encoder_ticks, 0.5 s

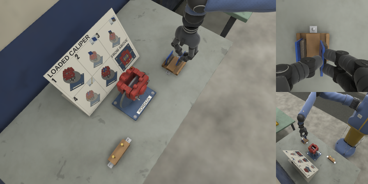R joints 111 46 -127 84 -72 16 -59, 847 -475 128, -2 -2 -100, -100 -8 2, 0, tips 0 -10 176, 15 11 178, -15 11 177. Torso joints 662. Base. Camera 636 44 926, 27 -27 -92, -73 -68 -1
3310,2571,608,3001,1230,2231,1380,0,0,-10,176,15,11,178,-15,11,177,662,0,0,2048

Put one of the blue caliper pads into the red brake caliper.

3373,2670,660,3204,1280,1989,1801,0,0,18,159,15,-12,166,-15,-12,166,662,0,0,2049
